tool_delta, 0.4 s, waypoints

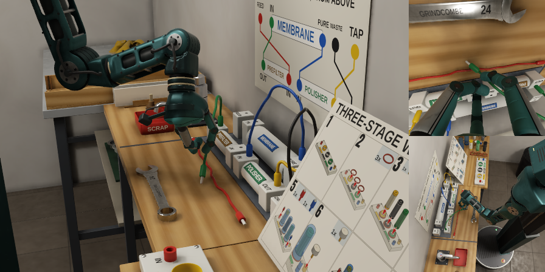R -28 459 1157, 21 95 23, 30 -29 91, 15, tips 0 16 131, 14 8 153, -13 8 152. Base. Camera 538, -1 34 94, 100 3 0

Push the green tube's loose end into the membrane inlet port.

R500501543503500502501t500501497i500500500m500500500 B500500500
